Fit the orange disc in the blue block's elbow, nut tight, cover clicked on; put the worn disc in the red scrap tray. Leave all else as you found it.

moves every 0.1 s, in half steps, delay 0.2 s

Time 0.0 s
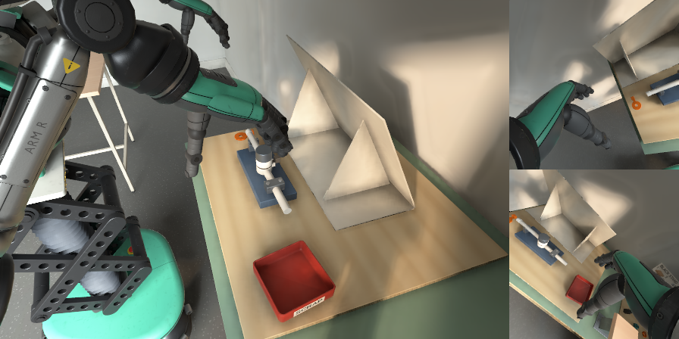C542 R489562327501600500589499546096t515488623i521606624m504606625r487607622l472604602e416572284 L464567442500600500411500454096t515512623i521394624m504394625r487393622l472396602e389541494

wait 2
Ri501500500r500489501l500498501
Ri502500500m501500500r500458494l502476507
Rm502500500r502437467l506446496
Rm502500500r503451448l507440468
Ri501500500l505464455
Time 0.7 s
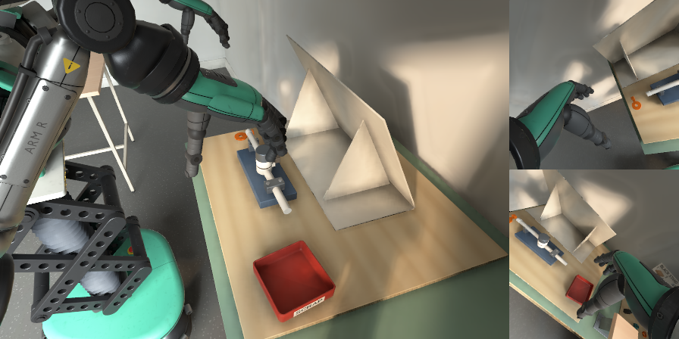C542 R489562327501600500589499546096t515488623i523605624m505606625r487574619l473587608e416572284 L464567442500600500411500454096t515512623i521394624m504394625r487393622l472396602e389541494

Rl501491466
Rl500501485
Ri500498501r500501495l500501494
R501504508t500506501i500491501m500494500
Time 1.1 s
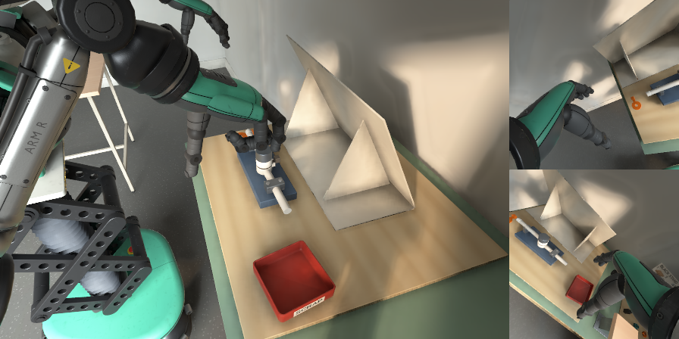C542 R489562327501600500589499546096t515488623i524605624m506606625r490539571l479538563e416572284 L464567442500600500411500454096t515512623i521394624m504394625r487393622l472396602e389541494

R503512520501500502500t500511501i500486501m500488500
R507526542t500512501i500488500m500488500
R511542566t500512500i500490500m500488500
R513552583t500512500i500490500m500488500
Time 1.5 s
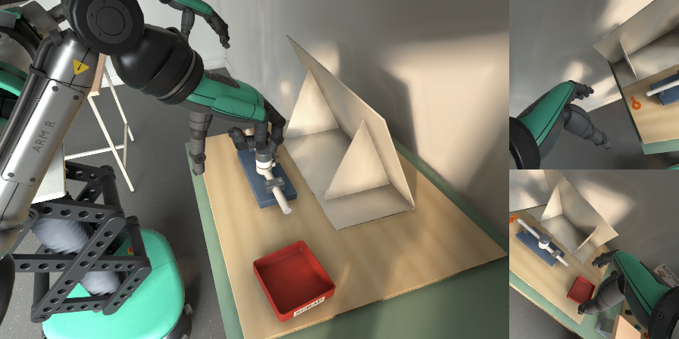C542 R490565332500600500589500546080t515498624i524591626m506595625r490540566l479539559e417571284 L464567442500600500411500454096t515512623i521394624m504394625r487393622l472396602e389541494

R514556591t500506500i500496500m500489500
R513558593t500505500i500496500m500495500
R514558593t500501500i500499500m501500500
R514558593t501515499i500492499m500495499r500500498l500500499
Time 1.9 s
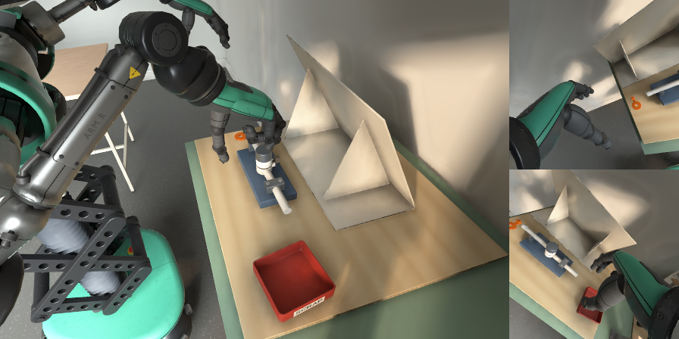C542 R493575348500600500589500546060t515508624i524584626m506583625r490540566l479539559e419569285 L464567442500600500411500454096t515512623i521394624m504394625r487393622l472396602e389541494

R514558593t500502500i500499500m500498500r499500500l501500500
R514558593499502498500t500509499i500496499m500494499r500500499
R514558593t499495500i500503500m500502500r500500501l500500501
R512556585
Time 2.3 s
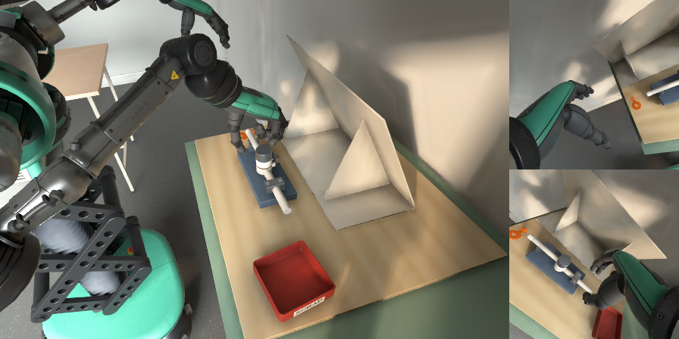C542 R496588368499600500589501546049t515516624i524579625m506580625r490540566l479539559e426561288 L464567442500600500411500454096t515512623i521394624m504394625r487393622l472396602e389541494

R511552572e541468538
R508540550t500498500e530484530
R504526528e517494517
R502512512
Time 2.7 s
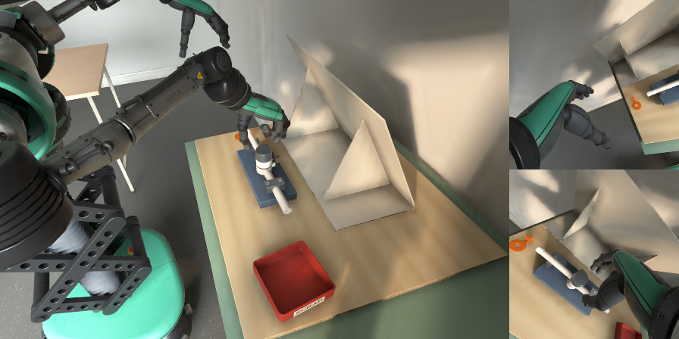C542 R499600386499600499589501546054t515512624i524581625m506582625r490540566l478539560e437550298 L464567442500600500411500454096t515512623i521394624m504394625r487393622l472396602e389541494

hold
R500500500
hold
hold
hold
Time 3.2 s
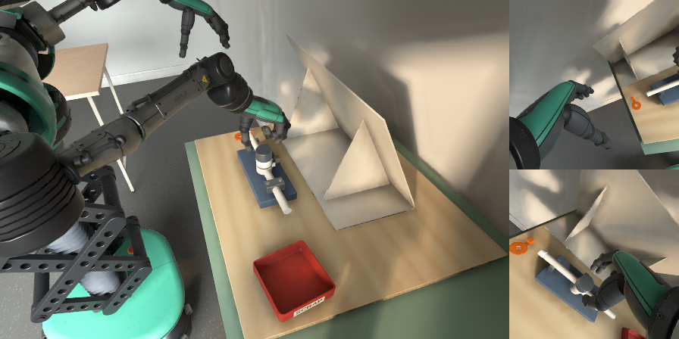C542 R499602387500600500589500546054t515512624i524581625m506582625r490540566l478539560e438550300 L464567442500600500411500454096t515512623i521394624m504394625r487393622l472396602e389541494

hold
R498500501502500499500t500503500i500497500m500497500
R498504501t501506500m500498500l500500499
R496512501t501519498i499491500m500492499r500500498l501500498
R496518501t500503500i500498500m500498500r500501500l501500500
R498524501t500495500i500501500r500500501
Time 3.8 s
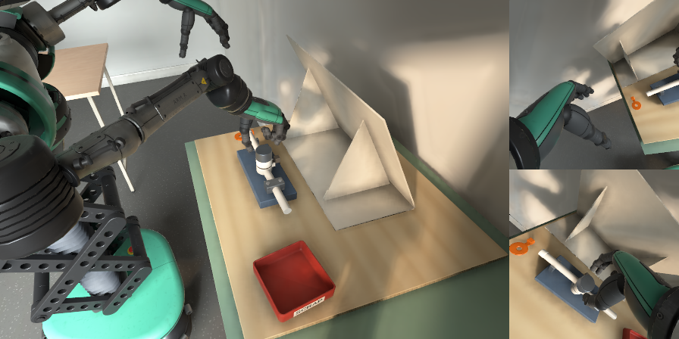C542 R499603387500600501589500546047t515517624i524579625m506579625r490540566l478539559e438550299 L464567442500600500411500454096t515512623i521394624m504394625r487393622l472396602e389541494

R499526498r500500501l500500501
R497522499
R500514500
hold
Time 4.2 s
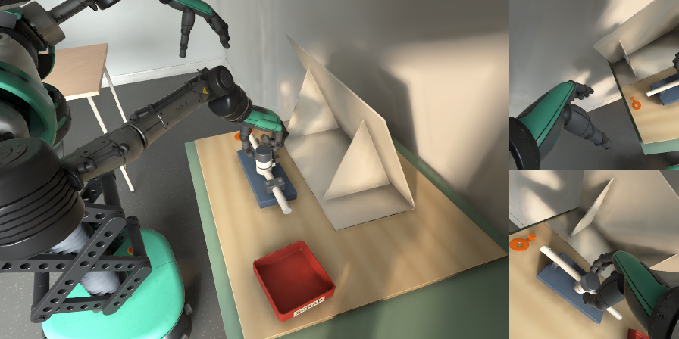C542 R498608387500600500589500546046t515516624i523578625m506578625r490540566l479539560e438551299 L464567442500600500411500454096t515512623i521394624m504394625r487393622l472396602e389541494

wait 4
Rt500506500i500495500m500495500
Rt500511500i500489500m500490500
Rt500512500i500488500m500489500
Rt500503501i501500500m499500500
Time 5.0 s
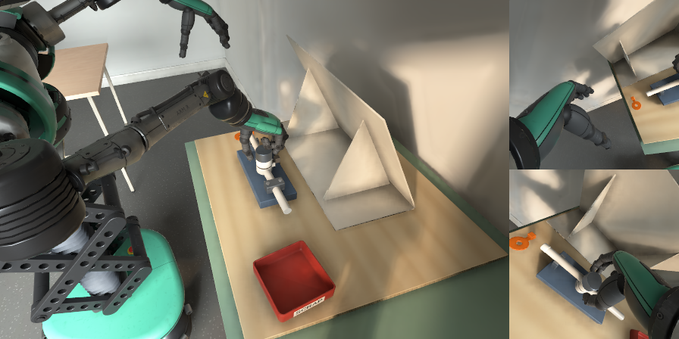C542 R498609388500600501589500546045t515517624i523577625m506576625r490540566l479539560e438551299 L464567442500600500411500454096t515512623i521394624m504394625r487393622l472396602e389541494

Rt500507498i499497498m500497498r500500499l500500499
Rt502521494i498490497m500490496r500500497l500500497
R497500499t503532488i498483495m500483494l501500497
Rr500500497
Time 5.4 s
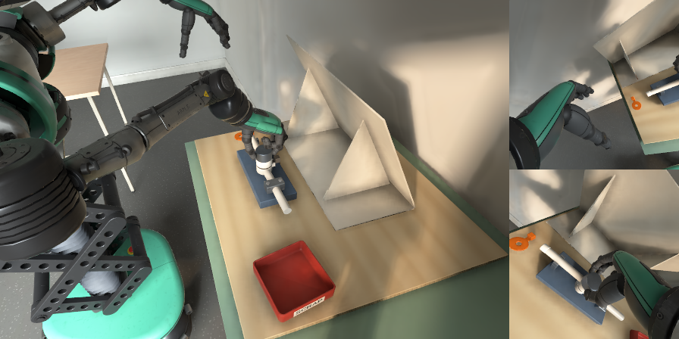C542 R499609388500600501589500546034t515524624i524572625m506573625r490540566l479539559e439551299 L464567442500600500411500454096t515512623i521394624m504394625r487393622l472396602e389541494

Rt504532488i498480495m499480493r500500497l501501498
Rr500500497l501500498
Rr500500497l500500498
Rt504532487r500500497l500500498
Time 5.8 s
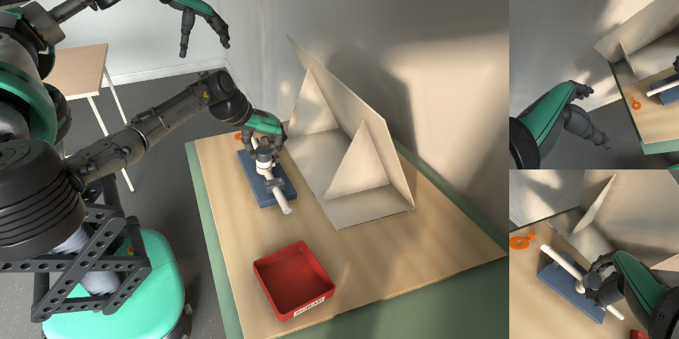C542 R498609387500600501589500546030t515526624i525571625m506572625r490540562l479539556e438552299 L464567442500600500411500454096t515512623i521394624m504394625r487393622l472396602e389541494

R497498499
R497492499r500501498l500501498
R497482499
R497470499
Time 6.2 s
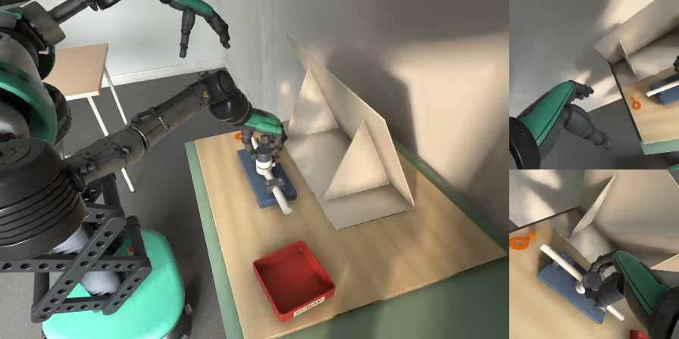C542 R498609388500600501589500546030t515526624i525570625m505572625r490540559l479540553e438552299 L464567442500600500411500454096t515512623i521394624m504394625r487393622l472396602e389541494

R497462492r499501499l500501499
R494458483498502501500
R487466458498506501500
R478480434500508500500i496482494r500501499
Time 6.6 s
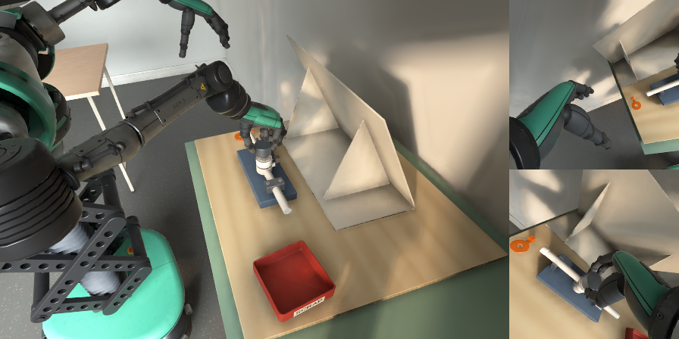C542 R498604387500600501589499546030t516526624i525570625m505571625r490541557l479541552e437551299 L464567442500600500411500454096t515512623i521394624m504394625r487393622l472396602e389541494

R472494410500510500500
R468502401501510502500
R469518403499510503500e420580457
R472536412498510501500
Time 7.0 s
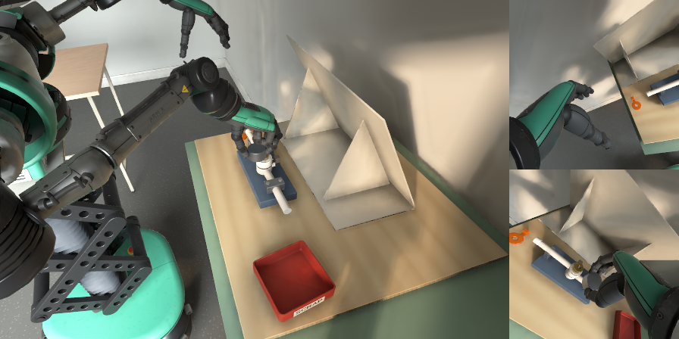C542 R494599374500600500591499541030t516525624i523570625m505571625r490542556l478541551e428560290 L464567442500600500411500454096t515512623i521394624m504394625r487393622l472396602e389541494

R478560427498508501500
R481578441498508501500
R484578455
R488570468498504501500e455522493
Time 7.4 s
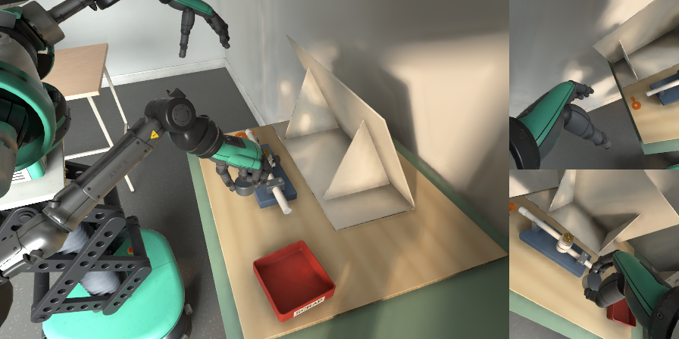C542 R488606355500600501594500534030t516525624i523570625m505570625r490542556l478541551e411576283 L464567442500600500411500454096t515512623i521394624m504394625r487393622l472396602e389541494

R494554483e475506494
R497538492
R499524498t502533487m501483494r500501499
R500514500
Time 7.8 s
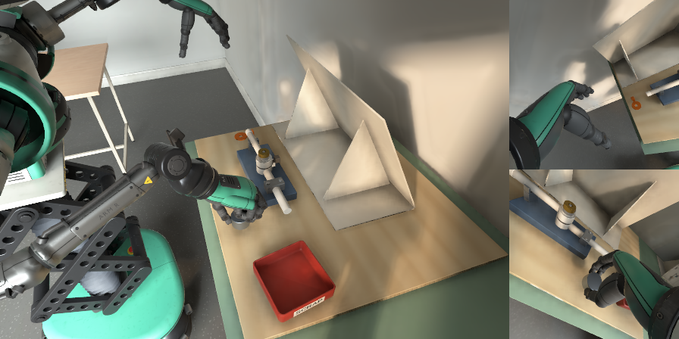C542 R486621348500600500595500531030t516525624i523570625m505570625r490542556l478541551e401582281 L464567442500600500411500454096t515512623i521394624m504394625r487393622l472396602e389541494

hold
R498504501
hold
hold
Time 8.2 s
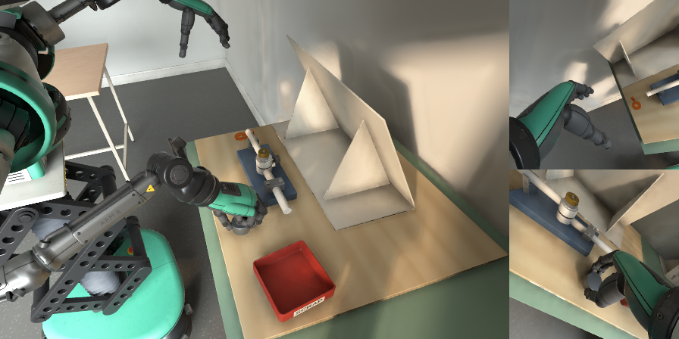C542 R486625348500600500595500531030t516525624i523570625m505571625r490543556l478541551e401582281 L464567442500600500411500454096t515512623i521394624m504394625r487393622l472396602e389541494

hold
R500500500500500500500
hold
hold
Rt501534487m501483493
R500500500
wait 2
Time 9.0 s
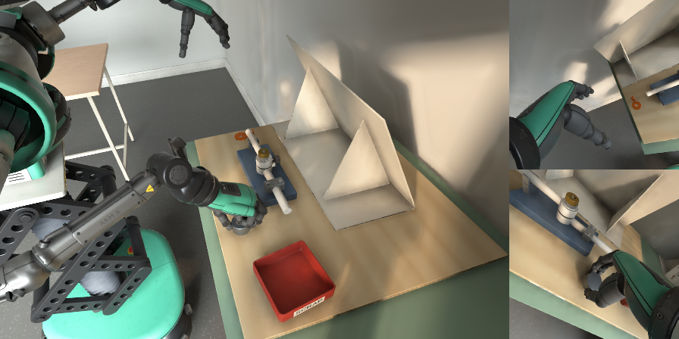C542 R486625348500600500595500531030t515525624i523569625m505571625r490543556l478541551e401582281 L464567442500600500411500454096t515512623i521394624m504394625r487393622l472396602e389541494

hold
R500502500t502524492i498488497m500487496
R498504501501500502500t501507498i500496499m500496499
Rt500499500i500501500m500501500
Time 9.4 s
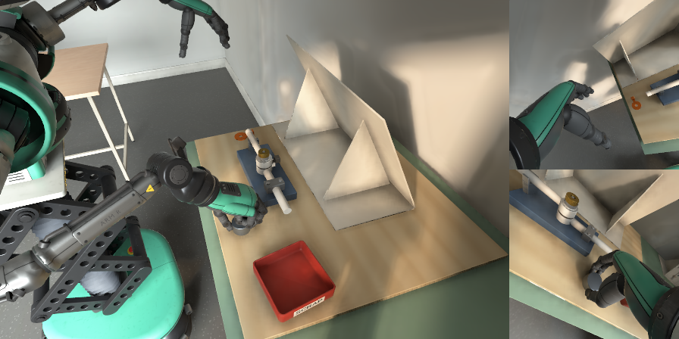C542 R486625348500600500595500531030t514525624i523569625m506571625r490543556l478541551e401582281 L464567442500600500411500454096t515512623i521394624m504394625r487393622l472396602e389541494

R498502501t500499500i500501500m500501500
R498496501t500499500i499502500m500501500
R500488500t500498500i500502500m500502500
R500468500500502500500t501493500i500506500m500505500r500499502l500499502
R502450506500506500500t501494500m500505500r500498504
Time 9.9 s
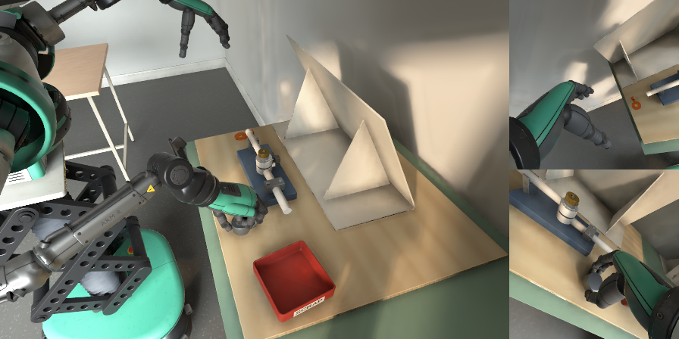C542 R486625348499600500595500531035t513522624i524571625m506573625r490543556l478541551e401582281 L464567442500600500411500454096t515512623i521394624m504394625r487393622l472396602e389541494

R507434519500520500500t501497500i500503500m500502500r500499503l500498505
R512426534500538500500i500499500m500499500r500499506l500499503
R517428551498560501500i500499500
R520440567498576501500r500499504l501500502
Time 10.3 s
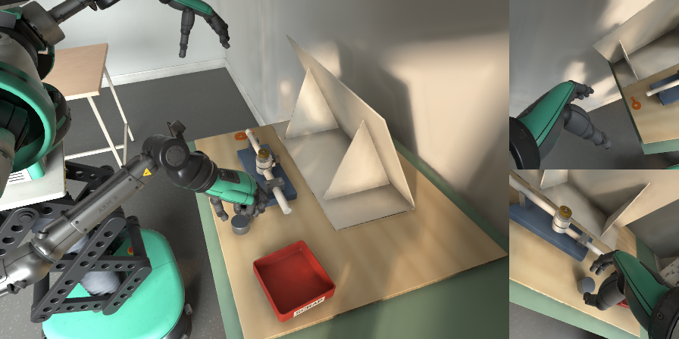C542 R487613350500600501598500521046t514517624i524577625m506578626r490541560l478539555e409579282 L464567442500600500411500454096t515512623i521394624m504394625r487393622l472396602e389541494

R525460574497586499500r500500502
R525478576497590499500r500500502e629360609
R527488580498594501500l500500502e616390639
R526494589500598500500e599414662
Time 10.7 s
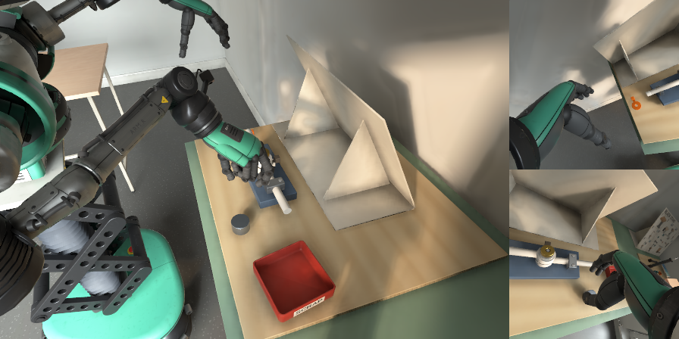C542 R490603362499600500596501473044t515517624i524576625m506577625r490540564l479539557e430558291 L464567442500600500411500454096t515512623i521394624m504394625r487393622l472396602e389541494

R525496587499592498500e570422668
R521498575499582498500e540438651
R515498554499560498500e521468610
R506502530499534498500
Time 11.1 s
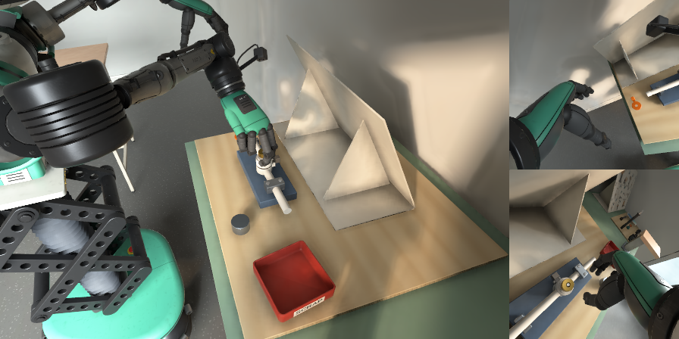C542 R496602380499600500556501417044t515517624i524576625m506577625r490540566l478539559e450538323 L464567442500600500411500454096t515512623i521394624m504394625r487393622l472396602e389541494

R502506510500514500500
R503502501502504499500
hold
hold
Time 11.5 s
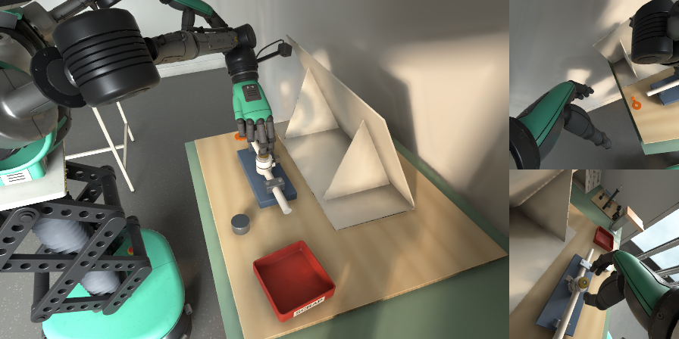C542 R498602388500600499528500404044t515517624i524576625m506577625r490540566l478539559e454534339 L464567442500600500411500454096t515512623i521394624m504394625r487393622l472396602e389541494

R498498501
hold
hold
hold
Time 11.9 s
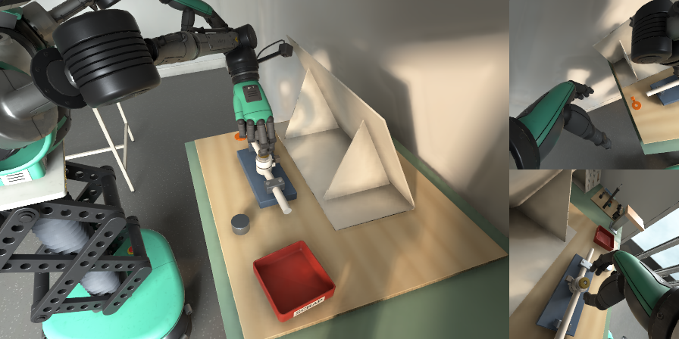C542 R498602388500600500528500404044t515517624i524576625m506577625r490540566l478539559e454534339 L464567442500600500411500454096t515512623i521394624m504394625r487393622l472396602e389541494

hold
R503502501t500503501i500497500m500496500
R505506502t500504501i500495500m500495500
R505514502t500505500m500495500
R503520503t501505499m500497499
R503522501t502518495i499492498m500491497r500500498l501500499
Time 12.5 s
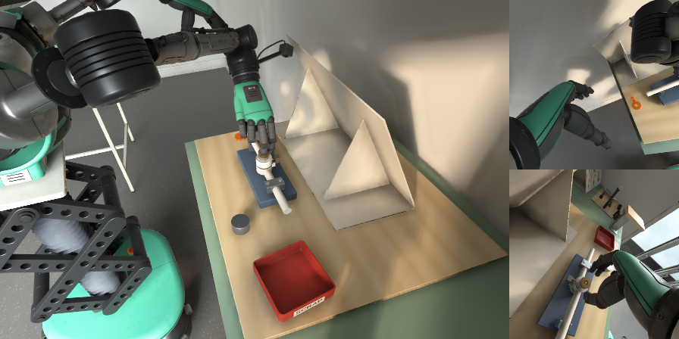C542 R499603388500600500528500404039t515519625i524573625m506573625r490540566l478539559e454534339 L464567442500600500411500454096t515512623i521394624m504394625r487393622l472396602e389541494

R503520501t500502500i500499500m500498500r500500501l500500501
R500514500t501510498i499494499m500494499r500500499l500500499
R500510500t499491502i501503501m500504501r500500501l500500501
Rm501504501
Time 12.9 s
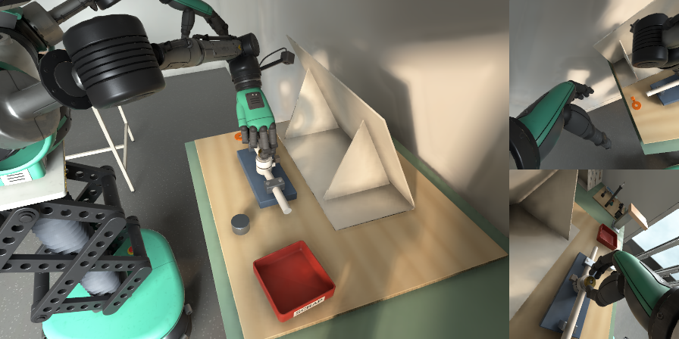C542 R499608388500600500528500404023t516530623i523568625m506567624r490540566l479539559e455536341 L464567442500600500411500454096t515512623i521394624m504394625r487393622l472396602e389541494

Rt499491502i501504501m501505502
Rt500497501m500502501
Rm499500500
Rt500501500m500499499
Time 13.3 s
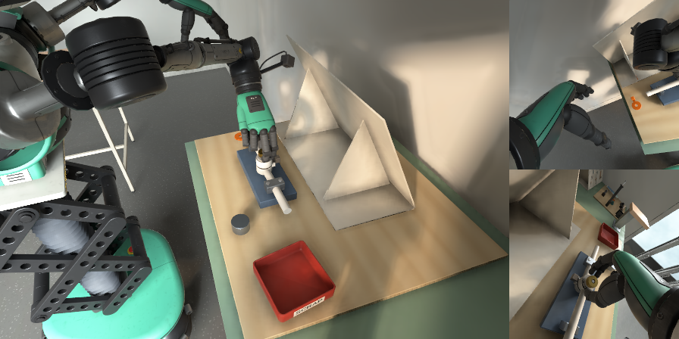C542 R499609388500600500528500404032t515523624i524570625m507571626r490540566l479539560e455536341 L464567442500600500411500454096t515512623i521394624m504394625r487393622l472396602e389541494

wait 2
R498500501t500507500i500494500m500494500
R498500501500498500500t500512500i500489500m500489500
R498500501500496500500t501507498i499496499m500498499
R498500501500496500500t501512496i498495498m499495497r500500497l500500498
R499500503500496500500t502520492i498492496m499491495l501500497
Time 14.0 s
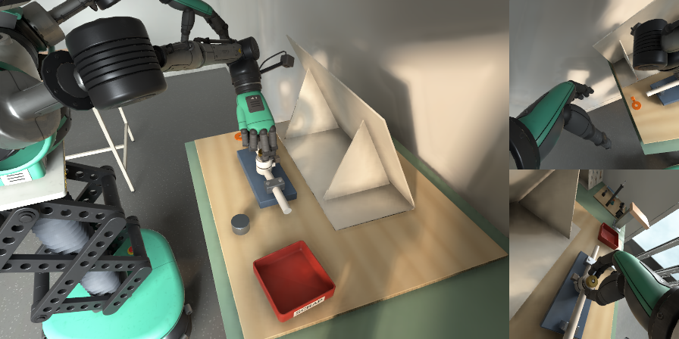C542 R499609388500600500529500404022t515529625i524565626m507567626r490540566l479539560e455536341 L464567442500600500411500454096t515512623i521394624m504394625r487393622l472396602e389541494

R498498501500492500500t501514496i499493498m500493498r500500497
R496498501500480500500i499492498m500492498r500500497l501501497
R496498499500466500500r500500497
R496498499500454500500t499512496r500500497l500500498
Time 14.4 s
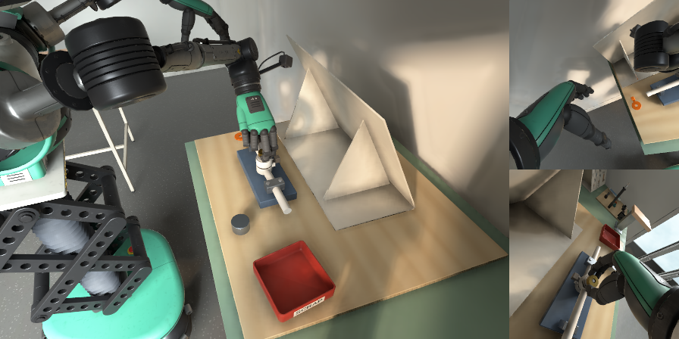C542 R499609388500600500533500405018t516532623i524565625m506566624r490540563l479539557e455536340 L464567442500600500411500454096t515512623i521394624m504394625r487393622l472396602e389541494

R496498499500446500500t498515495i499490497m500491497r500500497l500500498
R495498498500430500500t498518494i499489497m500490496l500500498
R495498498500414500500t499520492i498488496m500489495r500501498l500501498
R495498498500414500500l500501498e475516420 L497498499
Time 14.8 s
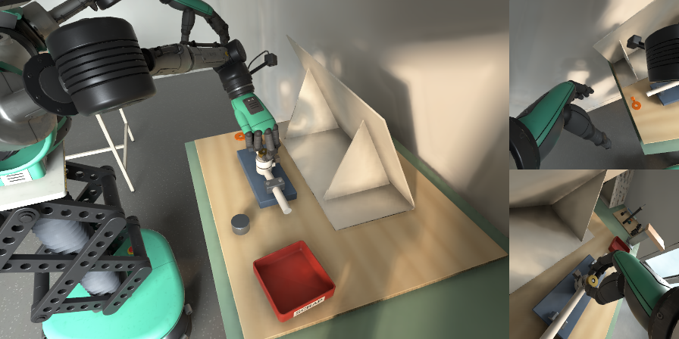C542 R499609388500600500560500420018t517532623i524565625m506566625r490540559l479540554e453535334 L464567442500600500411500454096t515512623i521394624m504394625r487393622l472396602e389541494

R495498498500430500500t499520493r499501498
R495498498502458499500r499501499l500501499
hold
Rt498519493r500502499
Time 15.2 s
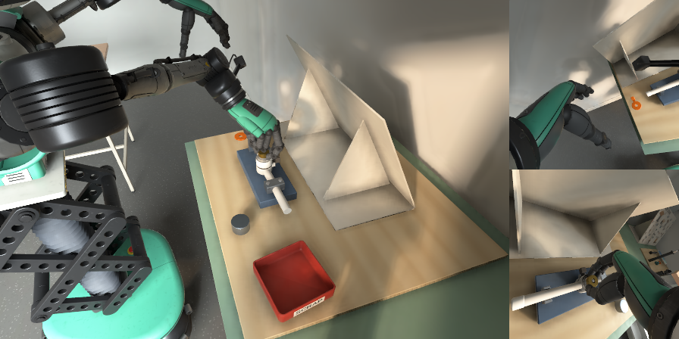C542 R499609388500600499595500470017t517533623i524564625m506566625r490541557l478541551e447537317 L464567442500600500411500454096t515512623i521394624m504394625r487393622l472396602e389541494

hold
R497498499498498501500t498518493i498490497m499489496
R497498497498482501500t498516494
R497498497501462502500t498514495i499491498m500490497
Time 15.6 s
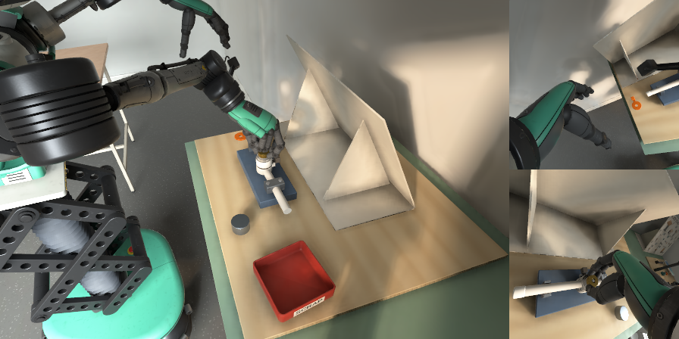C542 R499609388501600500596499473017t516533623i524564625m506566625r490543556l478542551e447537316 L464567442500600500411500454096t515512623i521394624m504394625r487393622l472396602e389541494

R496498495501436502500i499492498m500491497
R496500495501414502500t498513496
R497500497500404500500t498512496
R497500497502404499500
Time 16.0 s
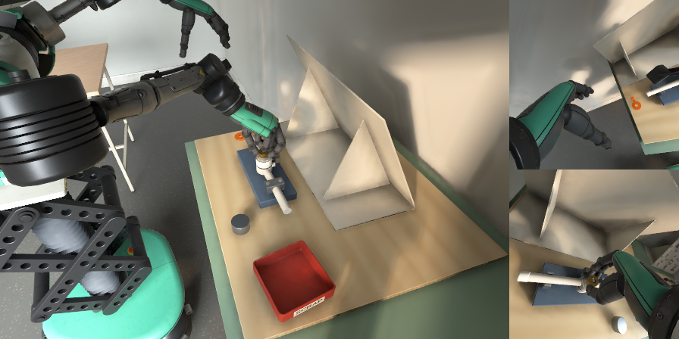C542 R498609388500600499600500500018t515533623i524564625m506567625r490543556l478542551e444540309 L464567442500600500411500454096t515512623i521394624m504394625r487393622l472396602e389541494

R497500497503410501500t498511496i499493498e476540462
R497500497503414501500
R499500498501416502500
R499498498501418502500
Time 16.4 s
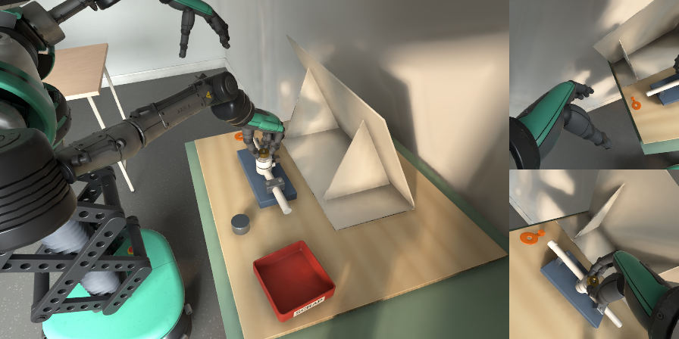C542 R498609388500600499578500563017t513533623i524563625m505567625r490543556l478542551e437549299 L464567442500600500411500454096t515512623i521394624m504394625r487393622l472396602e389541494

R500500500503416501500t502512497i499496499m501491497
R502500499503410501500
R502498499500404500500
R501498502500402500500t501513496m500493498
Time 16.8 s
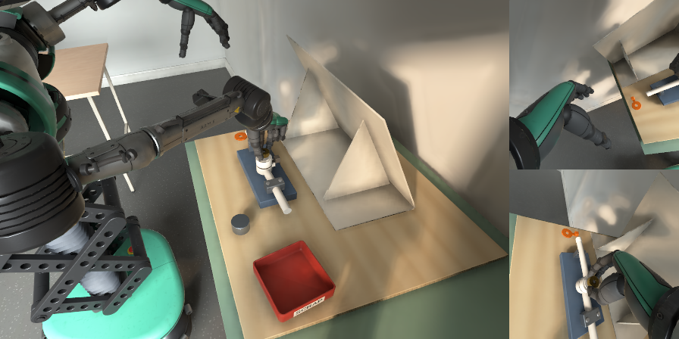C542 R498609387500600499527501596017t512531623i524562625m506566625r490543556l478542551e440550301 L464567442500600500411500454096t515512623i521394624m504394625r487393622l472396602e389541494

R501498504503406501500
R501498504503426501500
R500498506500448500500t500514496
R499498504500474500500
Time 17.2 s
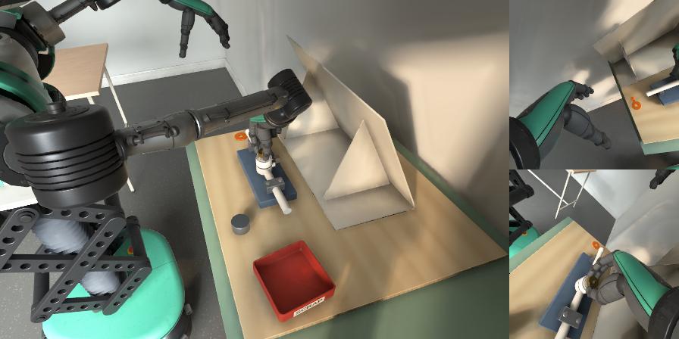C542 R499609387500600500458500591018t514530624i524562625m506565625r490543556l478542551e449548314 L464567442500600500411500454096t515512623i521394624m504394625r487393622l472396602e389541494

hold
hold
hold
hold
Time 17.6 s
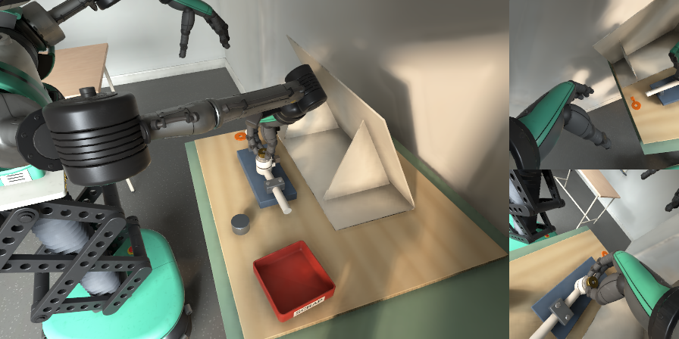C542 R499609387500600500438499579018t515530624i524561625m506564625r490543556l478542551e452548320 L464567442500600500411500454096t515512623i521394624m504394625r487393622l472396602e389541494

hold
R499498504499500498500
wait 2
Rt499511497i499498499m500497499
R499500503498502501500t500503499i500499500m500499500
R500500500498504501500t500499500i500501500m500501500
R502500499499508498500t500499500i500501500m500501500
R501500497499524498500t500499500i500502500m500502500
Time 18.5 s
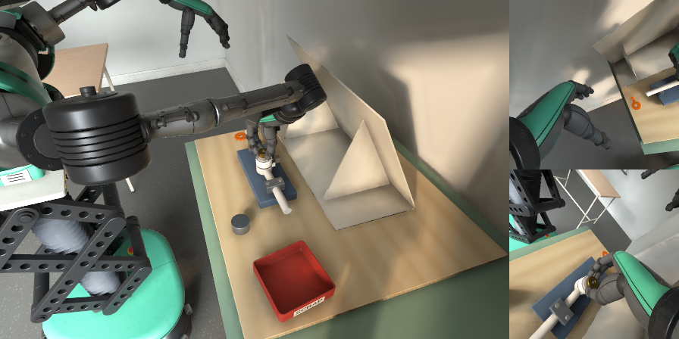C542 R499609387499600500439500579020t515528624i524562625m506565625r490543556l478542551e452548321 L464567442500600500411500454096t515512623i521394624m504394625r487393622l472396602e389541494

R501500496499542498500t500498500i500503500m500503500
R499500496499568498500t500496500i500506500m500505500r500499502l500499501
R496500499500592500500i500507500r500497503l501498503
R494498502500596500500i500504500r500498506l501498506
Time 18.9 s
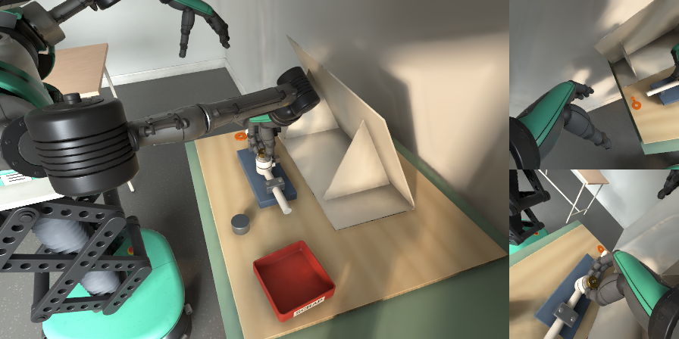C542 R499609387500600499466501594027t515526624i524566625m506569625r490543556l478542551e448548312 L464567442500600500411500454096t515512623i521394624m504394625r487393622l472396602e389541494

R494498502499592498500r500500504l500500504
R497498503501588497500r500500503l500500502
R497498503501584497500r500500502l500500502
R499498503499582498500r500500502
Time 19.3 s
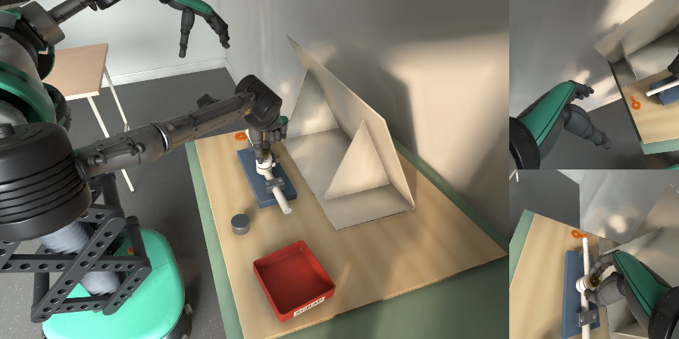C542 R498609387500600499533501594032t515524624i524570625m506571625r490541562l478540556e439548301 L464567442500600500411500454096t515512623i521394624m504394625r487393622l472396602e389541494

R499498503499582498500r500500502l500500502
R499498503499582498500r500500502e504478511
R499498503499586498500e515476524
R501500502499594498500r500500501l501499501
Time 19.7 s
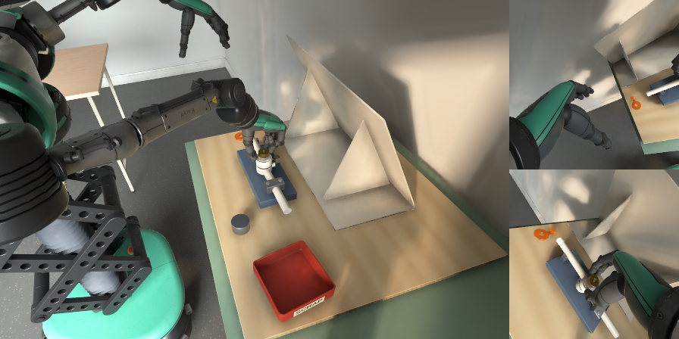C542 R498609387500600499576500565032t515523624i524570625m506571625r490541564l478540558e437546299 L464567442500600500411500454096t515512623i521394624m504394625r487393622l472396602e389541494

R503500501497600499500m500499500e538452569
R503498501497604499500
R503498501497608499500
R503500501497608499500
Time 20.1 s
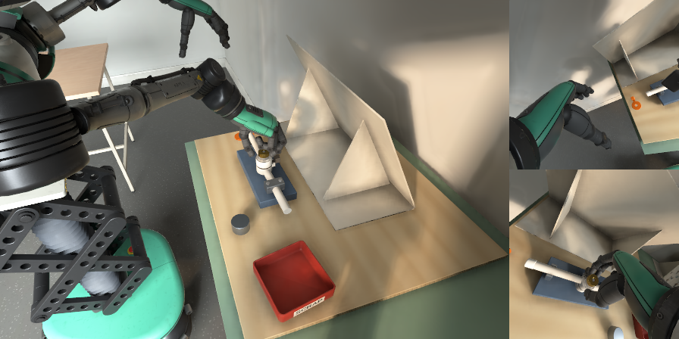C542 R498609388500600500600500491032t515523624i524570625m506571625r490541566l479539560e444536312 L464567442500600500411500454096t515512623i521394624m504394625r487393622l472396602e389541494

R503500503498606501500
R503500503498606501500
R501500502496598501500
R499500503496578501500
